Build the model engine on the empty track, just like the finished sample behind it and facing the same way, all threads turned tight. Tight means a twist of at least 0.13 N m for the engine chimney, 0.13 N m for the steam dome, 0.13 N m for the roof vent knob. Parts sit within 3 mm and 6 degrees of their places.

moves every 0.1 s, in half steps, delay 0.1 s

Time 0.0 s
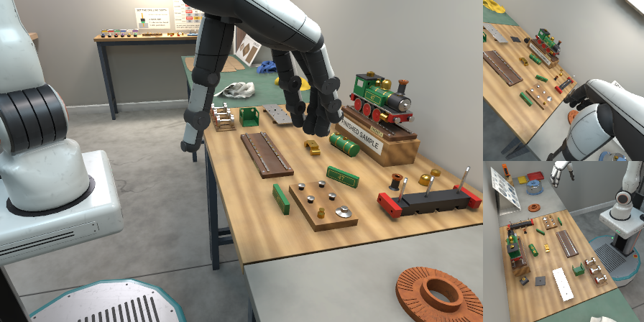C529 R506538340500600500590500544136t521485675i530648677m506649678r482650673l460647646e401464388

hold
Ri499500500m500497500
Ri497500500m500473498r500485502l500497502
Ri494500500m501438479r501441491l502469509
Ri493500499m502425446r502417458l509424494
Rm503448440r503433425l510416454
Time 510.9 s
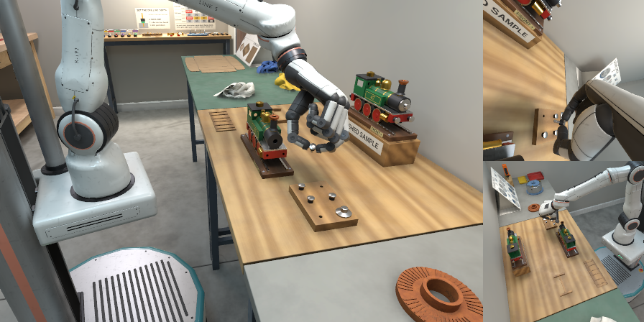C529 R542576399483591461592501462002t524549655i526582657m509562597r486559586l470557578e423489432

R485472503528480485500
R485474503528480485500
R486474504527480483500
R486474504527482483500
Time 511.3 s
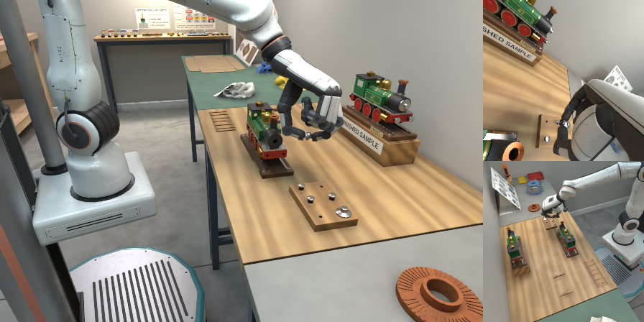C529 R540571401499598479597496477002t524549655i526582657m509562597r486559586l470557578e409487431

R487476503526482485500
R487480503524482486500
R487480503523482488500
R487480503526482488500
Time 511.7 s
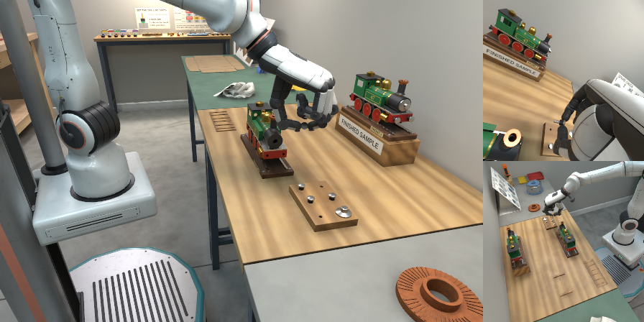C529 R538566403512599497599488489002t524549655i526582657m509562597r486559586l470557578e401488433

R489486504529480487500
R489496504529480487500
R491518505530480489500
R491542505530478492500
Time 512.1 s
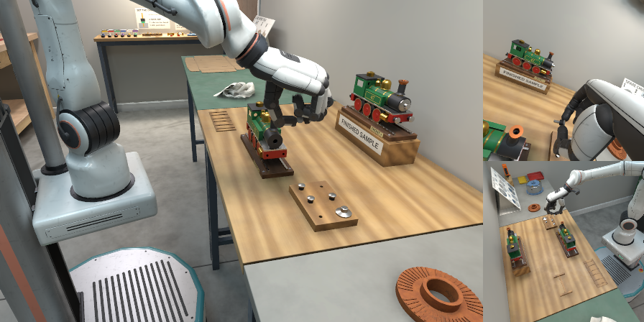C529 R536563405520596518598479500002t524549655i526582657m509562597r486559586l470557578e401488434

R493570502531478494500
R495592503531478497500
R493598505530480499500
R493586505524482499500
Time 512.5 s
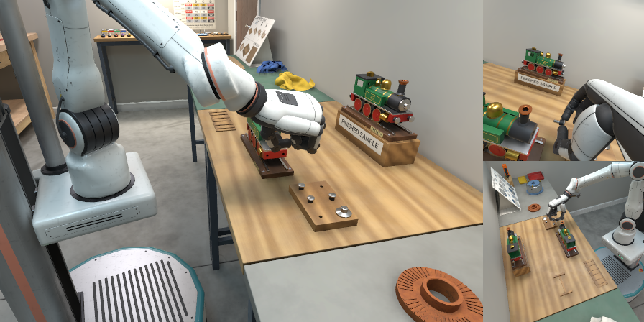C529 R535579407519589541596474511002t524549655i526582657m509562597r486559586l470557578e413488427

R494566508518486500500
R494542513513492500500
R494518516
R494506516
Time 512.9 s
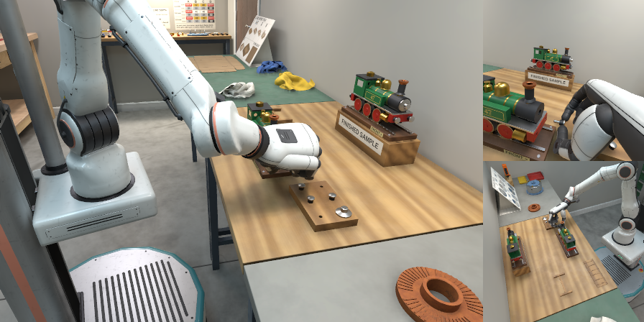C529 R533591410515583554595472516002t524549655i526582657m509562597r486559586l470557578e426491417

hold
hold
R499498502500498500500
hold
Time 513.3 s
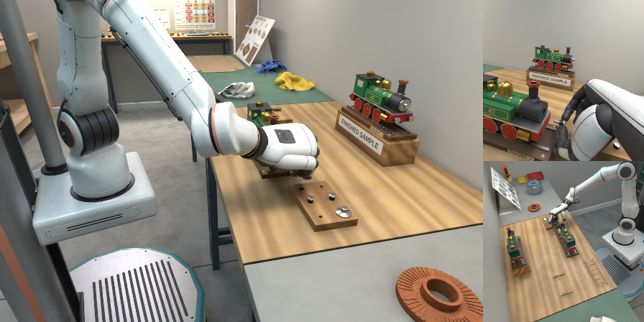C529 R533592411515583553595472516002t524549655i526582657m509562597r486559586l470557578e426491417

hold
R500498500500502500500
R499498502502504501500
R499500502503504500500
R499500502503504500500
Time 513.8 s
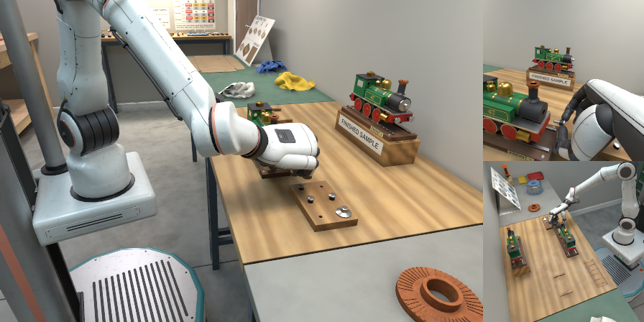C529 R533592411515583554595473515002t524549655i526582657m509562597r486559586l470557578e426491417

hold
R499498502500504500500
R499498502500504500500
R499498502502504501500
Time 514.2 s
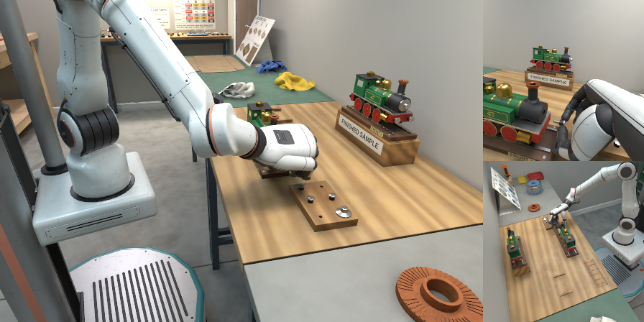C529 R533592412517582554595472512002t524549655i526582657m509562597r486559586l470557578e425490418

R498500506
R497500510
R497498513
R498498512
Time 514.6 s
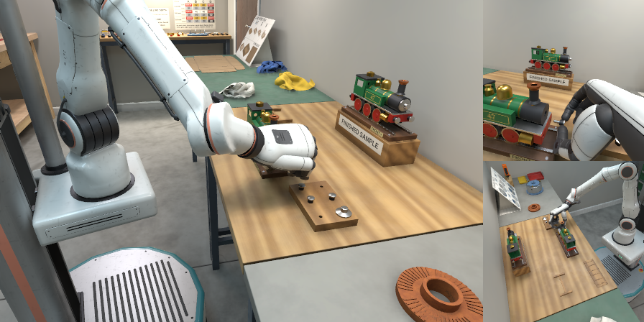C529 R533592413517582555596473510002t524549655i526582657m509562597r486559586l470557578e424490419

R497498510
R496500507
hold
hold
